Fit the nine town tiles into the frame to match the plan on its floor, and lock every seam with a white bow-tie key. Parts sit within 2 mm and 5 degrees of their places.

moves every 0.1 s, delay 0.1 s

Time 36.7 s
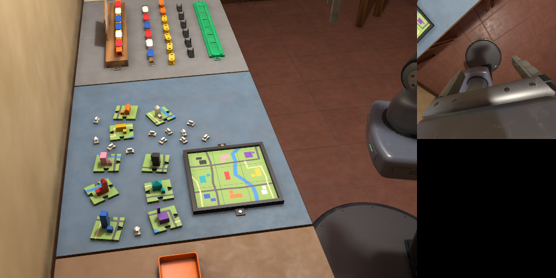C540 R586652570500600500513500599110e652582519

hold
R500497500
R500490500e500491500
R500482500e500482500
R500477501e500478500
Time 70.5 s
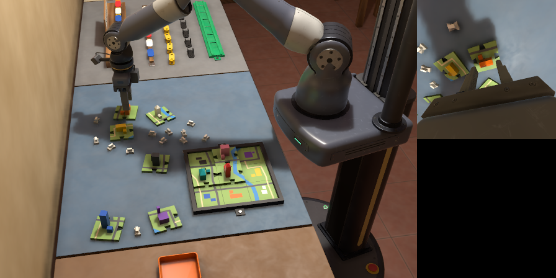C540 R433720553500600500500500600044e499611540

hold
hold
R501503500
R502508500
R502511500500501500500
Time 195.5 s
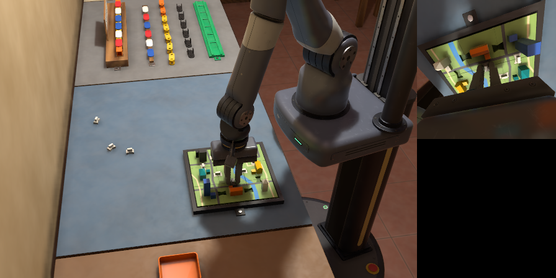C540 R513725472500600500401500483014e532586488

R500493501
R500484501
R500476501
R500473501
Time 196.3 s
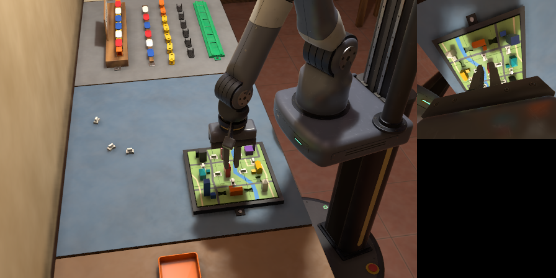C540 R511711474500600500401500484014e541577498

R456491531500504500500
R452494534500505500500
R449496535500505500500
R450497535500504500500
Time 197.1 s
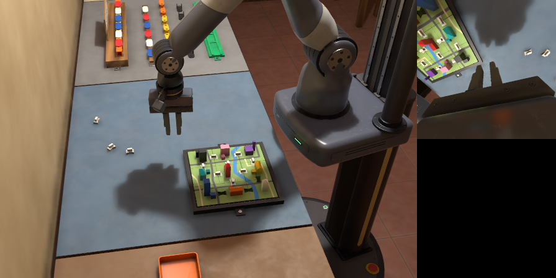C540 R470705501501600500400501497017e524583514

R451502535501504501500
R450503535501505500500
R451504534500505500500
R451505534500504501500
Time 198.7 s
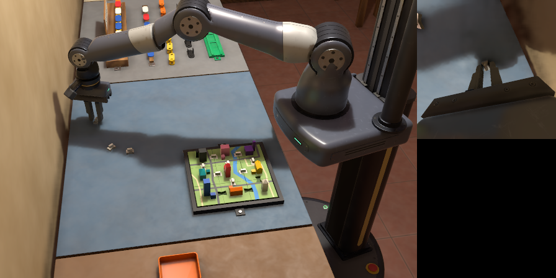C540 R409727543500600500401500516017e488638535

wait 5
R501499499
hold
R501499499
hold
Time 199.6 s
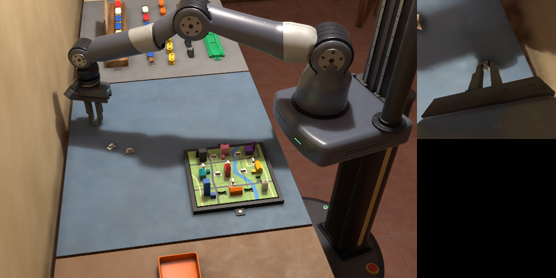C540 R409727543500600500401500516017e488638534

hold
R501499500500500500482
hold
hold
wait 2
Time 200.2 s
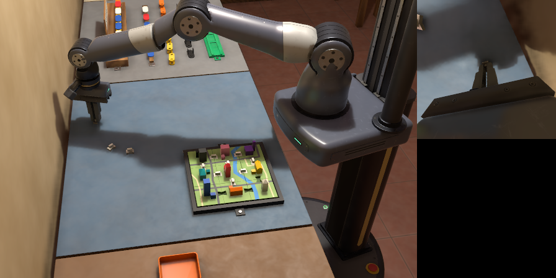C540 R409727543500600500401500516005e488638534

R505496498
R512491494500499500500
R523487487500498500500
R535487481500497500500
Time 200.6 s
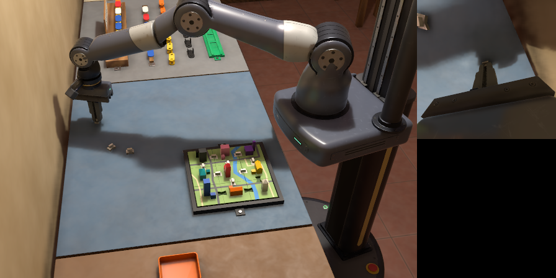C540 R411726542500600500401500516004e489634534

R544487476500497500500
R547488474500497499500
R549488473500496499500
R550489473500496499500
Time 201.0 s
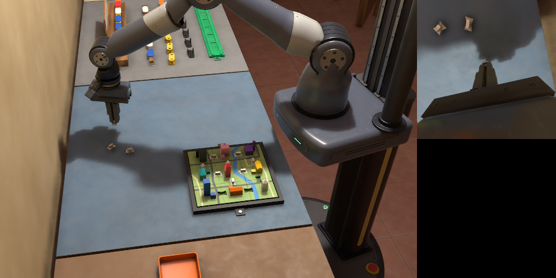C540 R429721532500600500401499511004e497612529

R550489473499497499500
R550489472499497499500
R549489473500496500500
R549490474500496500500
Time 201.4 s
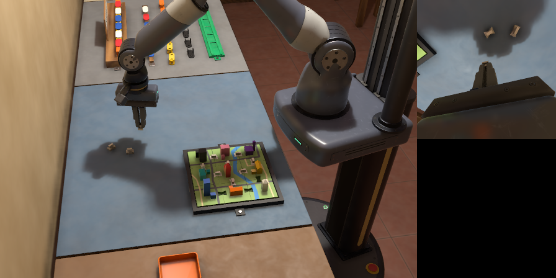C540 R450716520500600500400500506004e509596522

R550490473500496499500
R549490473500496499500
R548491473500496499500
R549491473500496499500
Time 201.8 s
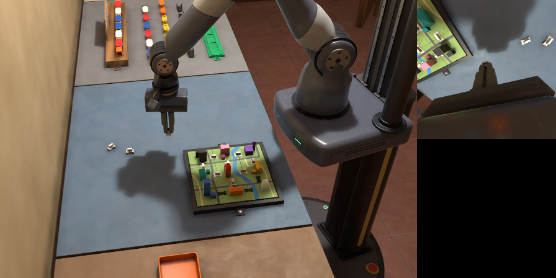C540 R471712508500600500400500499004e521585516

R548492473499497500500
R549493472499497500500
R548495473500496499500
R549497473500496499500
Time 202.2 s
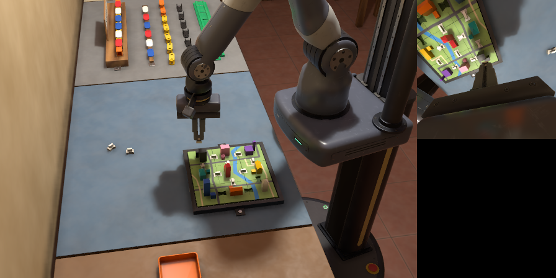C540 R493708496499600500400499494004e534577510

R548500473499496499500
R548503473499496499500
R546508474500497500500
R544513475500497500500
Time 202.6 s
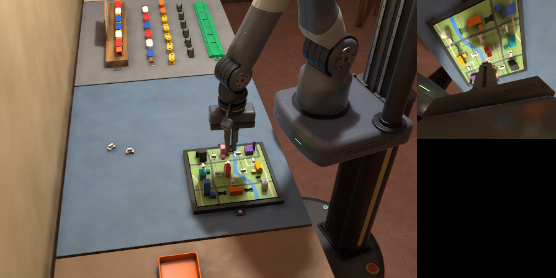C540 R514708484500600500401500488004e545574504

R534518481499497499500
R523522488499498499500
R511523493
R503522498
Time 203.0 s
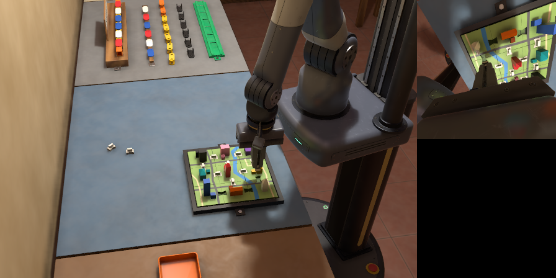C540 R529716476500600500401500484004e547576494

R500515500
R500507501
hold
hold
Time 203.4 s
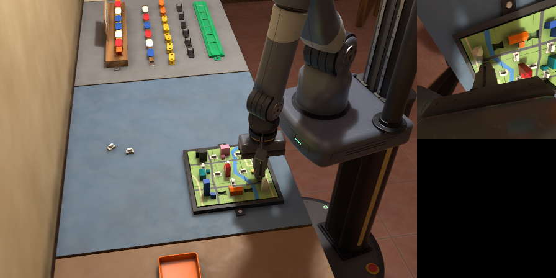C540 R530722475500600500401500484004e542581488

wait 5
R499500501
hold
hold
hold
R500500501
R500501501
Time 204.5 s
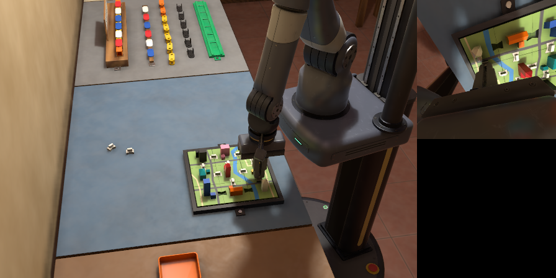C540 R530723475500600500401500484004e542581488

R500503501
R500505501
R500505501
R500505501
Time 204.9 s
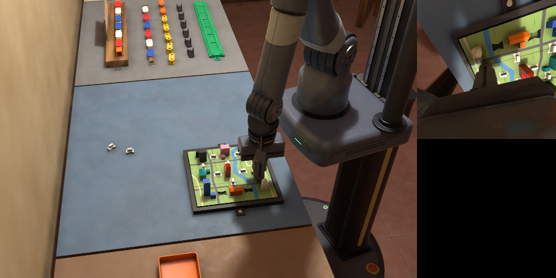C540 R530724475500600500401500484004e541582487

R500503501
R500501501
hold
hold
R500500501500500500510
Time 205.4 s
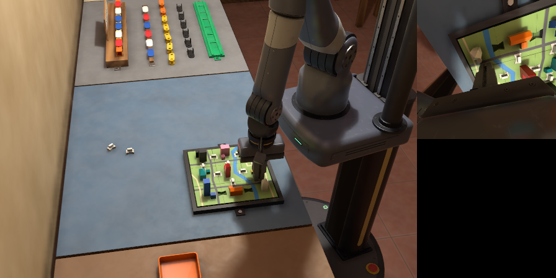C540 R530725475500600500401500484004e539583485

hold
hold
hold
R500497501
